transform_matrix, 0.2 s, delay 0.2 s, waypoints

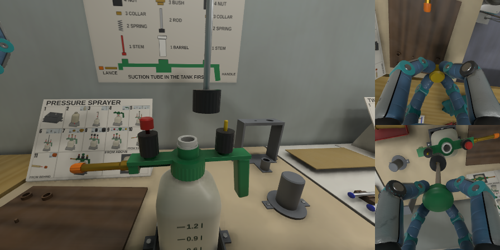R 390 -44 467, 0 -1 -100, 80 61 -1, 34, tips 0 -23 123, 24 0 123, 0 24 122, -23 0 123. L 320 231 331, -1 0 -100, -57 -82 0, 14, tips 0 12 123, 13 0 122, 0 -15 123, -14 0 122. Base. Head -2 17. Camera 170 -3 321, 95 -4 -30, -4 -100 0
right matrix: -0.606 0.795 0.000 0.390 0.795 0.606 -0.009 -0.044 -0.007 -0.006 -1.000 0.467; gripper: 0.034; thumb: 0.000 -0.023 0.123; index: 0.024 0.000 0.123; middle: 0.000 0.024 0.122; ring: -0.023 0.000 0.123
left matrix: 0.824 -0.566 -0.006 0.320 -0.566 -0.824 0.002 0.231 -0.006 0.002 -1.000 0.331; gripper: 0.014; thumb: 0.000 0.012 0.123; index: 0.013 0.000 0.122; middle: 0.000 -0.015 0.123; ring: -0.014 0.000 0.122
base: 0.000 0.000 0.000
head: -0.039 0.300

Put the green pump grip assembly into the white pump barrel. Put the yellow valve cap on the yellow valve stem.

right matrix: -0.729 0.684 0.000 0.372 0.684 0.729 0.000 -0.019 0.000 0.000 -1.000 0.450; gripper: 0.019; thumb: 0.000 -0.007 0.115; index: 0.000 0.000 0.111; middle: 0.000 0.002 0.111; ring: 0.000 0.000 0.111
left matrix: 0.824 -0.566 -0.007 0.320 -0.566 -0.824 0.002 0.230 -0.007 0.003 -1.000 0.331; gripper: 0.000; thumb: 0.000 -0.003 0.114; index: -0.007 0.000 0.110; middle: -0.002 0.008 0.109; ring: 0.008 -0.001 0.109
base: 0.000 0.000 0.001
head: -0.038 0.300
